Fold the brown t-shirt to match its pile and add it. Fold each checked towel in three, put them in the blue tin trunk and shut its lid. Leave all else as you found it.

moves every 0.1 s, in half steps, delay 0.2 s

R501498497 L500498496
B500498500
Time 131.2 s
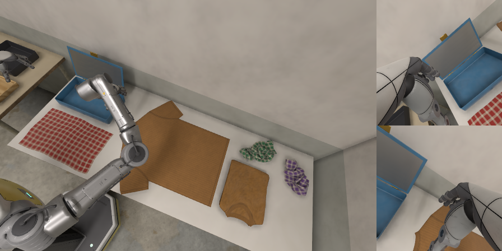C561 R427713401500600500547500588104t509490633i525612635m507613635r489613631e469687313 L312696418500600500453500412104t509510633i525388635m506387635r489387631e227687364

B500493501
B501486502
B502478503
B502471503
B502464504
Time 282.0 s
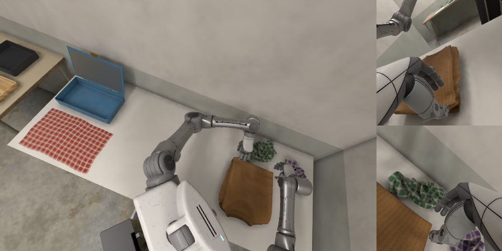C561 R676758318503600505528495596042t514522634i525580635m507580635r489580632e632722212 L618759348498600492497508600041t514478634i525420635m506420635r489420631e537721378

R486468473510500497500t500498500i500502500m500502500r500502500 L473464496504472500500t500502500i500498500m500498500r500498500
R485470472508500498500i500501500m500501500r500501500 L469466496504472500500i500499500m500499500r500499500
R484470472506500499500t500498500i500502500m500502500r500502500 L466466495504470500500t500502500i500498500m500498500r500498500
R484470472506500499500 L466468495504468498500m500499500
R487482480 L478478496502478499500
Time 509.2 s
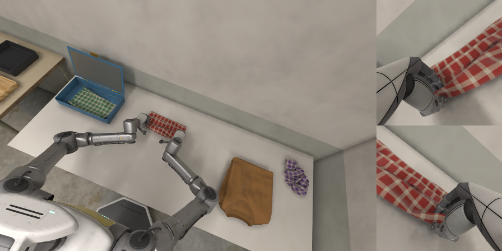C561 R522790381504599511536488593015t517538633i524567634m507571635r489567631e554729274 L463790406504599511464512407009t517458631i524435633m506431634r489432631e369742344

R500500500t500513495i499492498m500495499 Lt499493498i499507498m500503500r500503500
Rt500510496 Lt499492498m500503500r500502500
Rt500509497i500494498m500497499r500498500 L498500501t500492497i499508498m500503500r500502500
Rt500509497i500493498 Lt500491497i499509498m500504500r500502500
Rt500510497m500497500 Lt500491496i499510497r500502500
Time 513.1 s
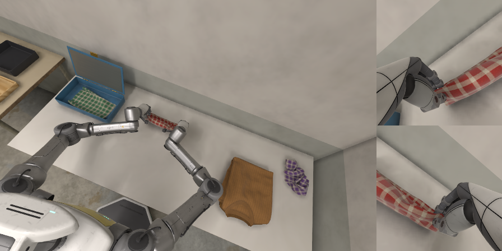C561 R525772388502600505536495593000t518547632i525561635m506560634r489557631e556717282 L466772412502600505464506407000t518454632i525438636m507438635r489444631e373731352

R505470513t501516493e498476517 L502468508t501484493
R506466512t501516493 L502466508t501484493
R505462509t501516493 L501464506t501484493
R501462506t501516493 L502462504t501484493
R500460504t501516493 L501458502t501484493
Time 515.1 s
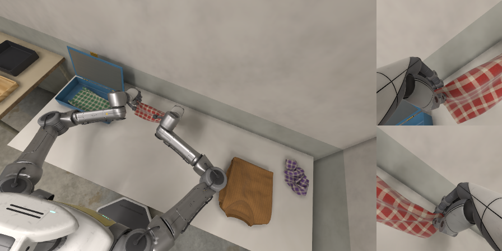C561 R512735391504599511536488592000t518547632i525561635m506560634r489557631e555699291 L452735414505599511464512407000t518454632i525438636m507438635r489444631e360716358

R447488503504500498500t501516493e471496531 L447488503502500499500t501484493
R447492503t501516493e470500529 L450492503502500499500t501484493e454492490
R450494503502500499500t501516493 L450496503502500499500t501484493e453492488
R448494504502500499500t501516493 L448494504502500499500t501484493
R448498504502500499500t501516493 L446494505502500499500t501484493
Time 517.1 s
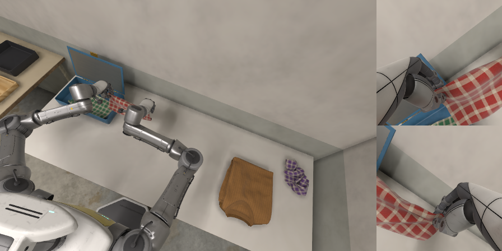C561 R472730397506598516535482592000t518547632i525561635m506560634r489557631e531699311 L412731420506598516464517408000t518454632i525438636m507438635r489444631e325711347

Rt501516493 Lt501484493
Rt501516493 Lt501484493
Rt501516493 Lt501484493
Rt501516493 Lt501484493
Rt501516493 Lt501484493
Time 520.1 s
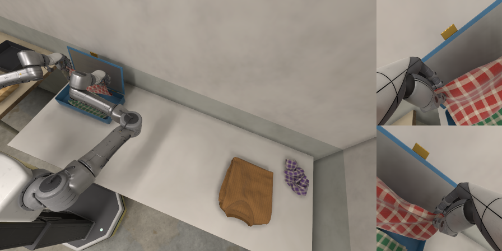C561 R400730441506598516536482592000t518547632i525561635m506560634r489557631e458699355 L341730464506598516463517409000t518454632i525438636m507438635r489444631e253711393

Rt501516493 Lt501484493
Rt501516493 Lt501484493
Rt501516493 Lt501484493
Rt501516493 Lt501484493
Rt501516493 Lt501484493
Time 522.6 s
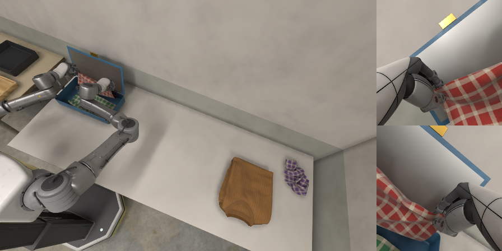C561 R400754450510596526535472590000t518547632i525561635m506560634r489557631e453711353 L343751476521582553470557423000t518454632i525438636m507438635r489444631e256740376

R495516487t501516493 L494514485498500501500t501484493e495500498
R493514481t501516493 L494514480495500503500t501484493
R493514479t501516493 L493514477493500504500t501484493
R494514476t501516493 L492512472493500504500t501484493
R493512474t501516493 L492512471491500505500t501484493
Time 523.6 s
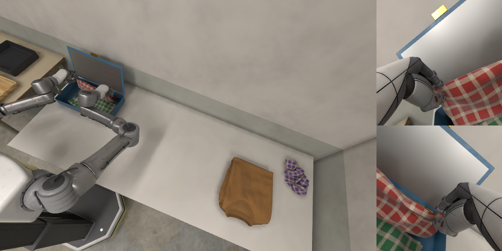C561 R398761443510596526534472590000t518547632i525561635m506560634r489557631e454718350 L339759468518587547469550419000t518454632i525437636m507438635r489444631e251741373

Rt501516493 Lt501484493
Rt501516493 Lt501484493
R503498496t501516493 L503496496t501484493
Rt501516493 Lt501484493
R503498496t501516493 Lt501484493
Rt501516493 L501496497t501484493
Rt501516493 Lt501484493
Rt501516493 Lt501484493
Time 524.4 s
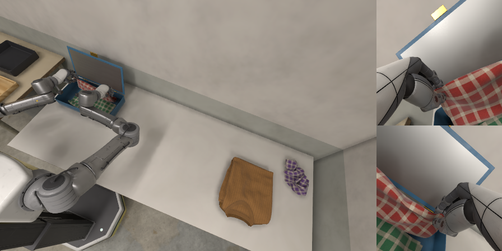C561 R398761443510596526534472590000t518547632i525561635m506560634r489557631e454718350 L340758468518587546468550419000t518454632i525437636m507438635r489444631e252740373

R497504490t501516493 L499506489496500502500t501484493
R495514482t501516493e501504497 L494516480490500503500t501484493
R493520479498500501500t501516493 L493522477488500504500t501484493
R493520479t501516493 L492522475489500506500t501484493
R493520479t501516493 L492524475489500506500t501484493
R495522478t501516493 L493524477488500504500t501484493
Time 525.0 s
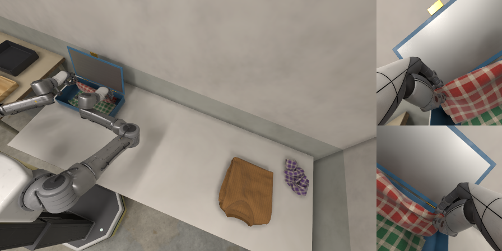C561 R397765440510596525535473590000t518547632i525561635m506560634r489557631e454719350 L338762465516590541467544416000t518454632i525437636m507438635r489444631e250740372

R495522478498500501500t501516493 L493526477488500504500t501484493
R493522479t501516493 L493524477491500505500t501484493
R493522479t501516493 L493524477491500505500t501484493
R493524479498500501500t501516493 L493526477491500505500t501484493
R494524480t501516493 L493526477491500505500t501484493
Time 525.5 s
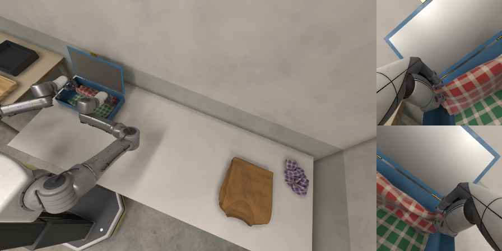C561 R395771435509597524535474590000t518547632i525561635m506560634r489557631e454724347 L336770459513594532466535413000t518454632i524438636m507438635r489444631e248739371

R494524480498500501500t501516493e495510496 L493526479490500503500t501484493e496498497
R494524480t501516493 L494526480492500502500t501484493e496498497
R494522483t501516493 L494524480495500503500t501484493e498502496
R495518487t501516493 L495520482496500502500t501484493e500506496
R498516488t501516493 L497516486496500502500t501484493e502506495
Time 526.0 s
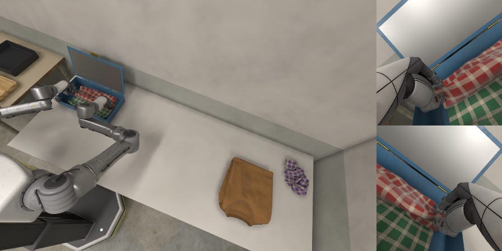C561 R393778430509597523535475590000t518547632i525561635m506560634r489557631e454727345 L334777453510596525465527410000t518454632i524438636m507438635r489444631e246739369

R498514488t501516493 L498514488t501484493e502506495
R499514489t501516493 L499514489t501484493e502506495
R500512491t501516493 L497512490t501484493
R498510492t501516493 L498510492498500501500t501484493
R499506494t501516493 L499506494t501484493
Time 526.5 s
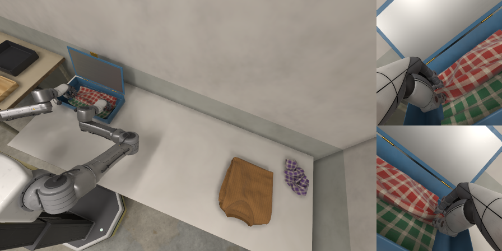C561 R392783428509597523535475590000t518547632i525561635m506560634r489557631e453730343 L333782450509597523465525410000t518454632i524438636m507438635r489444631e245741367

Rt501516493 Lt501484493
Rt501516493 Lt501484493
Rt501516493 Lt501484493
Rt501516493 Lt501484493
R500500496t501516493 L501500497t501484493
R499502494t501516493 L500502496t501484494i498514495
R498504492t501513495i498489496m500497499 L499504494t501489496i499512496m500506498
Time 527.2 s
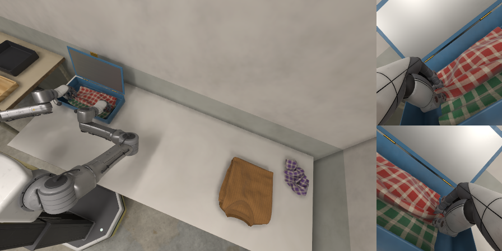C561 R392784427509597523535475590000t518547632i525561635m506560634r489557631e453731343 L332784449509597522465524409000t518454632i524438636m507438635r489444631e245741366

R500504491t500503499i499494498m501500500r500503500 Lt500491497i499510497m500505498
Rt498493502i500501500m501503502r500506500 L500500496t500494498i499508497m500504499r500499500
R500498496t499492502m500502501r500505500 Lt500499499i499504498m500502499r500497500
R500496496498500501500t498488502i500504500m500506501r500506500 L502498495t499507501i499498499m500497500r500492500
R500496496t499495501i500501500m500501500r500501500 L502496495t499505502i499500500m499500500r500495500
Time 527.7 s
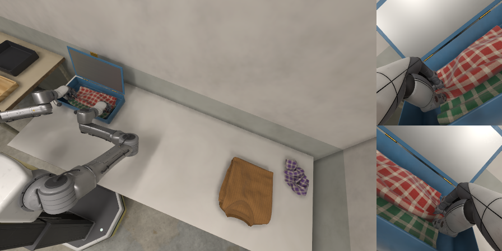C561 R392785426509597523535475590001t518544633i525561635m507561635r489561631e453732342 L332785449509597522465524409001t518455633i525439636m507438636r489444631e245742365

R501494497t499496500i500503500m500503500r500503500 L500494496t499508501i500496500m500496500r500494500
R500494496t500500499i500501500m500500501r500501500 L498492496t500503500i500499500m500499500r500498500
R500494496498500501500t500497500i500504500m500504500r500504500 L500492496498500501500t499504500i500495500m500496500r500495500
R500492496t500499500i500501500m500501500r500501500 L500492496t500501500i500499500m500499500r500499500
R500488496496500502500t499496500i500504500m500504499r500504500 L500488496496500502500t499503500i500496500m500496500r500496500
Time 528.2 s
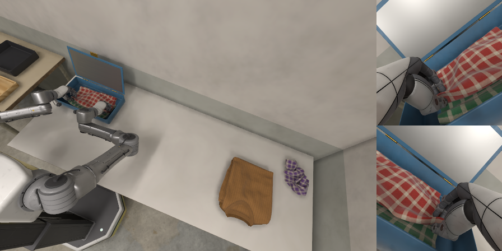C561 R391784425508597522535476591013t516536634i525565635m506565636r489565631e453732342 L332784448509597522465524409011t516464634i525436635m507436635r489436631e244741365

R499482494496500502500t500499500i500501500m500501500r500501500 L499482494496500502500t500501500i500499500m500499500r500499500
R499474494495500503500t499496500i500504500m500504500r500504500 L501474493495500503500t499503500i500496500m500496500r500496500
R501468493493500504500t500499500i500501500m500501500r500501500e506478512 L499466494493500504500t500501500i500499500m500499500r500499500
R499462494490500503500t499496500i500504500m500504500r500504500 L499462494490500503500t499504500i500496500m500496500r500496500
R498460492492500502500t500499500i500501500m500501500r500501500 L499460494490500503500t500501500i500499500m500499500r500499500
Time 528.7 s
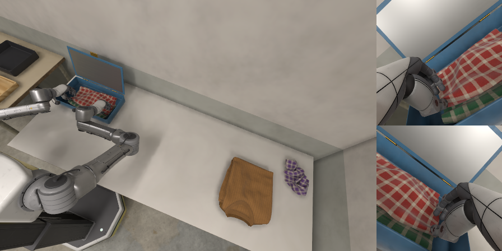C561 R391780424507598518535481592021t516532634i525569635m507569635r489569631e453731343 L332780447507598518464519409019t516467634i524432635m506431635r489431631e244739367

R497460490495500503500t500497500i500503500m500503500r500503500 L500460491493500504500t499504500i500496500m500497500r500496500
R500462491495500503500t500499500i500501500m500501500r500501500 L499460489495500503500t500501500i500499500m500499500r500499500
R499462489t500498500i500502500m500502500r500502500 L498462488496500502500t500503500i500498500m500498500r500498500
R498460488496500500500 L496460488496500502500t500501500e492470515
R495460487496500500500 L496458488496500502500t500502500i500498500m500498500r500498500
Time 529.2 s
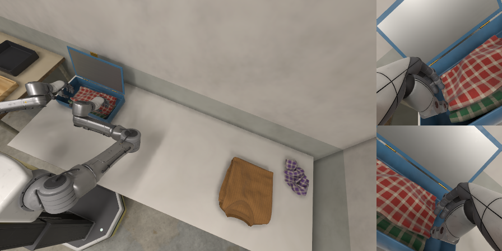C561 R390770422504599512536488593027t515529634i525572635m507572635r489572631e455726345 L331770445505599511464512407026t515470634i525428635m506428635r489428631e242731372

R495458487496500502500r500501500 L495458487496500502500t500501500i500499500m500499500r500499500
R496458484496500502500t500499500i500501500m500501500e505478509 L496458484i500499500m500499500r500499500
R496456484e504476512 L496454484498500501500
R498468488 L498466488
R499486494 L501486493498500501500
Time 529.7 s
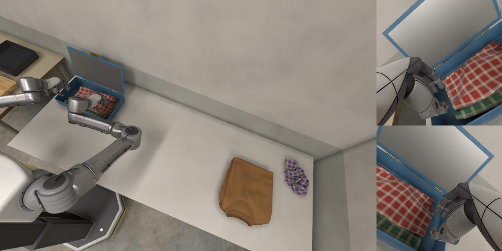C561 R389760419503600509536491593029t515528634i525573635m507574635r489574631e456721347 L330760442504600509464510407029t515472634i525427635m507427635r489426631e239724375

L501496497
R501498497
hold
hold
hold
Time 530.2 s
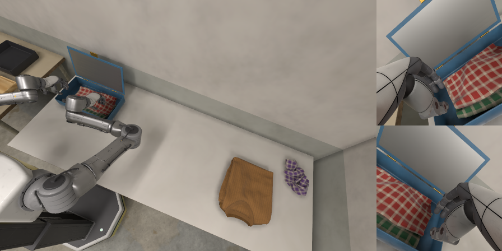C561 R389757418503600508536491593030t515528634i525574635m507574635r489574631e457719348 L329757441503600508464509407029t515472634i525426635m507426635r489426631e238722376

B501497499
B503491498
B504485497
B506480495
B508475493
B509469492
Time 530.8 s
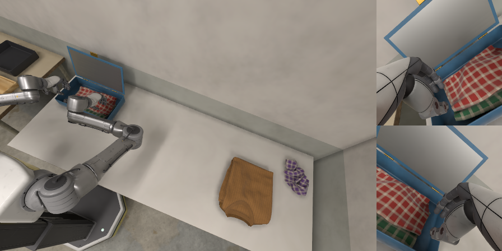C561 R392757418504600508536491593030t515528634i525574635m507574635r489574631e461719347 L333757441503600508464509407029t515472634i525426635m507426635r489426631e243722376

B510464491
B512460490
B513455489
B514450488
B515446486
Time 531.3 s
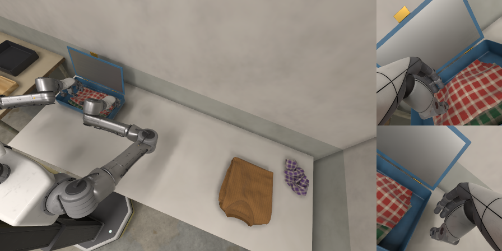C561 R415757415504600508539491592030t515528634i525574635m507574635r489574631e480719342 L356757440503600508461509408029t515472634i525426635m507426635r489426631e263722378

B517443485
B518440485
B518437484
B519434483
B520432483
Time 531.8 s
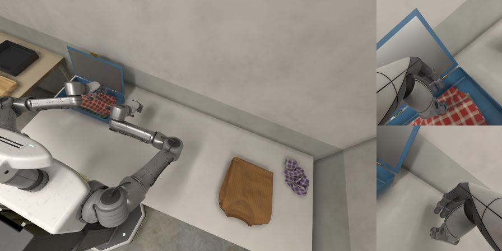C561 R452757408504600508544491589030t515528634i525574635m507574635r489574631e514719333 L395757436504600508456509411029t515472634i525426635m507426635r489426631e299722379

B520430483
B520429482
B520428481
B521427481
B521427482
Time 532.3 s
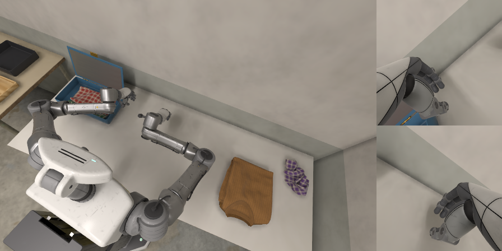C561 R498757397504600508549491587030t515528634i525574635m507574635r489574631e555719318 L443757429504600507450509414029t515472634i525426635m507426635r489426631e343722378

B521428482
B520429482
B520430482
B519431483
B519433483
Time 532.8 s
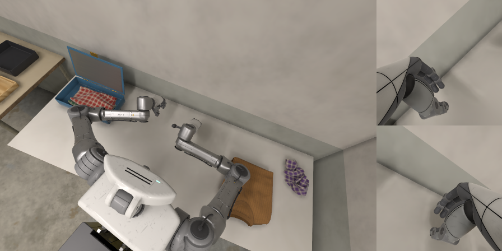C561 R546757383505600507555491583030t515528634i525574635m507574635r489574631e597719300 L494757418505600507445509417029t515472634i525426635m507426635r489426631e390722374

B518436484
B518440485
B517443485
B515446486
B514450487
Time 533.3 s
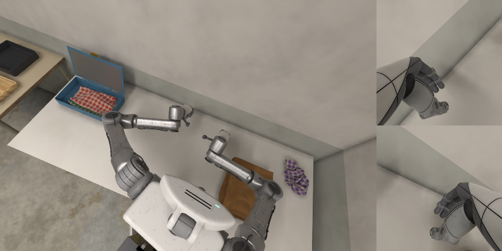C561 R589757366505600507560491579030t515528634i525574635m507574635r489574631e635719281 L538757405505600507440509421029t515472634i525426635m507426635r489426631e433722367

B513454489
B512459490
B511463491
B510469492
B508474493
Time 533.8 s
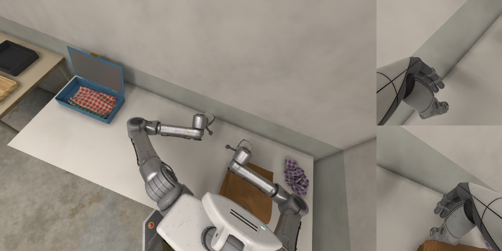C561 R620757353506600507564491577030t515528634i525574635m507574635r489574631e661719265 L571757393505600507436509424029t515472634i525426635m507426635r489426631e464722361

B506479494
L496498497 B504485496
B503491498
hold
hold
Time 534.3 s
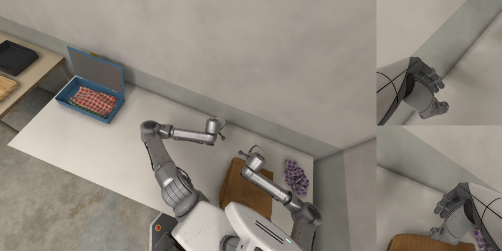C561 R635757346506600507565491575030t515528634i525574635m507574635r489574631e675719256 L587757388505600507434509425029t515472634i525426635m507426635r489426631e479722357

hold
hold
hold
hold
hold
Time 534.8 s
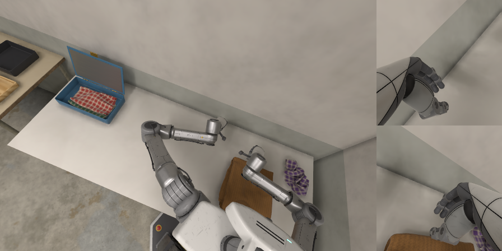C561 R636757345506600507566491575030t515528634i525574635m507574635r489574631e676719256 L588757387506600506434509425029t515472634i525426635m507426635r489426631e480722357

hold
R527492491r500501500
R554488483t500499500
R568488479
R569488480i500501500m500501500
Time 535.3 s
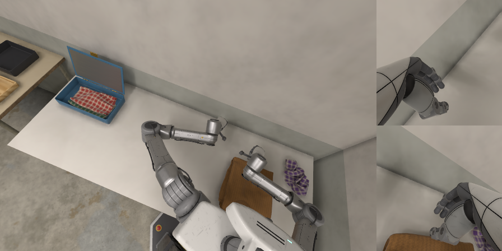C561 R636757345506600507565491575030t515528634i525574635m507574635r489574631e677719255 L588757387506600506434509425029t515472634i525426635m507426635r489426631e480722357

R567488481e533480460
R564490480t500499500r500501500e533478460
R564492480
R566492479i500501500m500501500
R566492479
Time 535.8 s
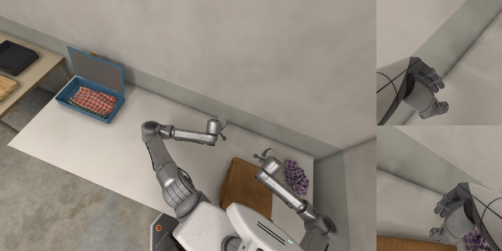C561 R656754340506600507566491575032t515527634i525575635m507575635r489575631e686715243 L588757387506600506434509425029t515472634i525426635m507426635r489426631e480722357

R565494478t500499500r500501500
R563494479
R563494479e520482460
R565496478e518482461
R565496478t500499500i500501500m500501500e516484462
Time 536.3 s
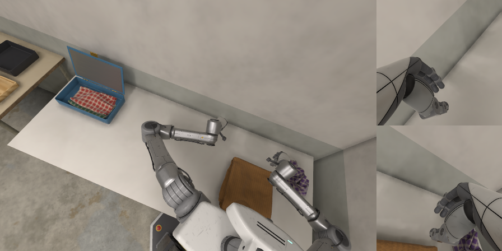C561 R671753336506600506566491575034t515526634i525576635m507576635r489576631e693712232 L588757387506600506434509425029t515472634i525426635m507426635r489426631e480722357

R565498478e515486463
R564498476
R562498477
R562498477
R564502476
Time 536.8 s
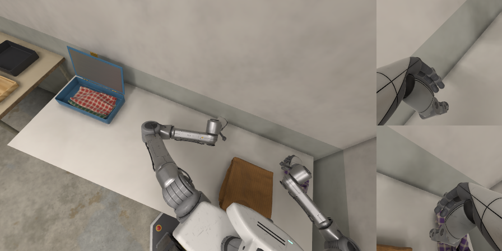C561 R690752330506600506566491575036t514525634i525577635m507577635r489577631e697707221 L588757387506600506434509425029t515472634i525426635m507426635r489426631e480722357

R564504476
R562504477
R562504477e506488477
R562506477e506486477
R560506476
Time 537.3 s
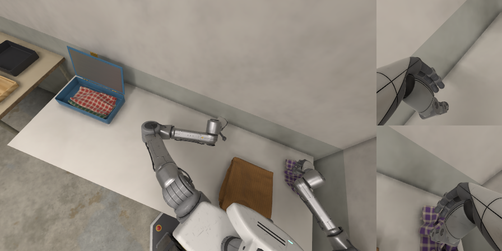C561 R707753324506600507566491575036t514525634i525577635m507577635r489577631e700705212 L588757387506600507434509425029t515472634i525426635m507426635r489426631e480722357

R535504484
R512500494
hold
hold
hold
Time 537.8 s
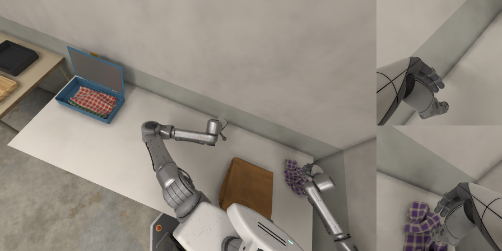C561 R719755320506600507566491575036t514525634i525577635m507577635r489577631e701703208 L588757387506600507434509425029t515472634i525426635m507426635r489426631e480722357

hold
hold
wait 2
R500510518500488500500
R504522538498478501500
R506526546498474501500
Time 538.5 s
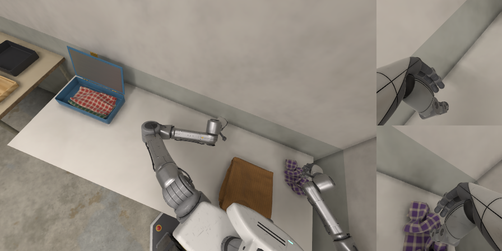C561 R719755321506600507565491576036t514525634i525577635m507577635r489577631e701703208 L588757387506600507434509425029t515472634i525426635m507426635r489426631e480722357

R507524548500474500500
R505526545500474500500
R505526545498474501500
R506526546498474501500
R506524546500474500500
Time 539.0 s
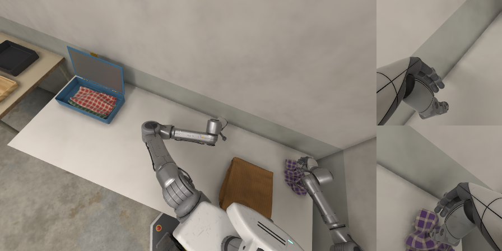C561 R721763333503600506545494589036t514525634i525577635m507577635r489577631e699704218 L588757387506600507434509425029t515472634i525426635m507426635r489426631e480722357

R507524544500474500500
R506522542500476500500
R504512525500484500500
R499502507502494499500
hold
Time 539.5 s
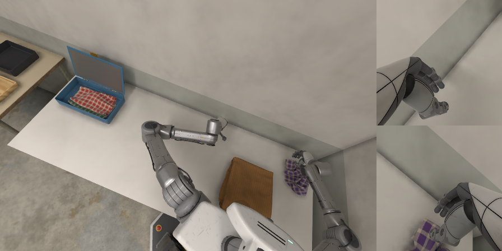C561 R722769345501600505525495597036t514525634i525577635m507577635r489577631e695703233 L588757387506600507434509425029t515472634i525426635m507426635r489426631e480722357

hold
hold
hold
R500498496
R504498491500502500500 B500500502
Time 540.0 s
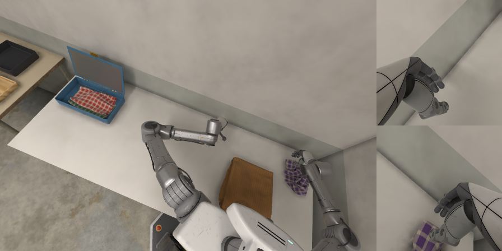C561 R722770346501600505522495597036t514525634i525577635m507577635r489577631e694704234 L588757387506600507434509425029t515472634i525426635m507426635r489426631e480722357

R508498485 B500500505
R511498478500502500500e504496495 B500500507
R516498474500504500500e506490486 B500500509
R519496468500506500500e508496480 B500500512
R521498462500506500500e509502478 B500500514
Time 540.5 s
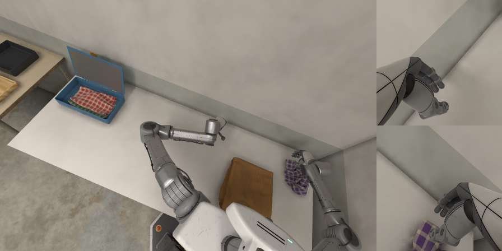C561 R723770345501600505522495597036t514525634i525577635m507577635r489577631e695703234 L586757387506600507435509424029t515472634i525426635m507426635r489426631e479722356

R525498458500506500500e509502475 B500500516
R528498454500506500500e510500472 B500500517
R532498449500508500500e511496465 B500500519
R533498447500508500500 B500500520
R534498444500510500500 B500500522
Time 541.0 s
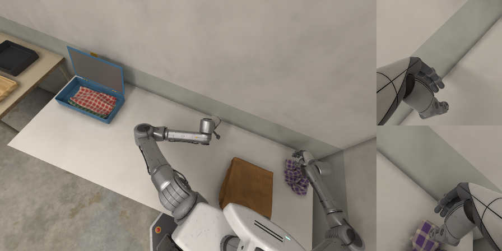C561 R723770345501600505523495597036t514525634i525577635m507577635r489577631e698702233 L576757389505600507440509421029t515472634i525426635m507426635r489426631e472722352

R535498441500510500500 B500500523
R539498440500510500500 B500500524
R539498440500510500500 B500500524
R538498438500508500500 B500500524
R538498438500508500500 B500500524
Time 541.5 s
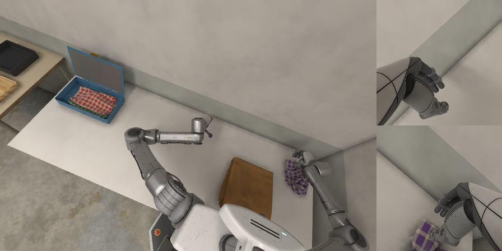C561 R723770345501600505523495597036t514525634i525577635m507577635r489577631e701701232 L564757391505600507446509416029t515472634i525426635m507426635r489426631e461722345

R539498440500510500500 B500500524
R537500440498510501500 B500500523
R536498443500508500500e509484461 B500500522
R535498446500508500500 B500500521
R532498449500508500500 B500500520
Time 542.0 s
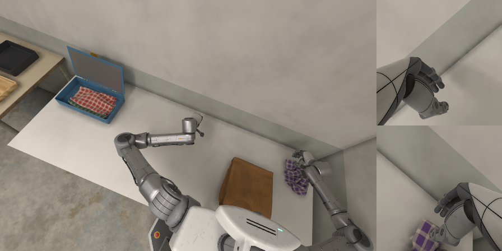C561 R723770345501600505523495597036t514525634i525577635m507577635r489577631e704699232 L549757392504600508453509412029t515472634i525426635m507426635r489426631e451722337

R528498454500508500500 B500500519
R525498458500508500500 B500500517
R523498461500506500500 B500500515
R520500465500504500500 B500500512
R518498473500504500500 B500500510
